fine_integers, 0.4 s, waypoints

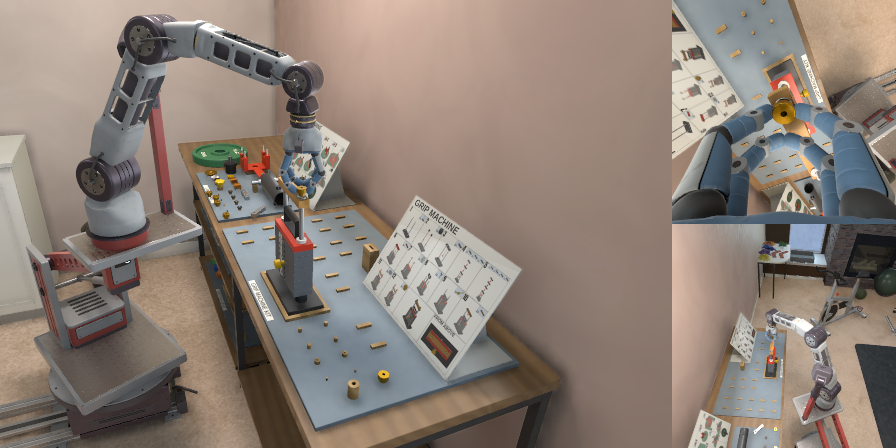R 801 258 357, 0 0 -100, -73 -68 0, 20, tips 18 -17 147, 18 18 146, -18 6 142, -18 -6 143. Base. Camera 1613 -484 798, -61 65 -44, 72 70 4
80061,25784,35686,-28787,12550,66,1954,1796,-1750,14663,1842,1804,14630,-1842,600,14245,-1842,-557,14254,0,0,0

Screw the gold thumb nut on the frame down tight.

80061,25784,35686,-28787,12550,66,3515,1793,-2578,14710,1842,2601,14663,-1842,1875,14535,-1842,-1873,14546,-5,-2,-3
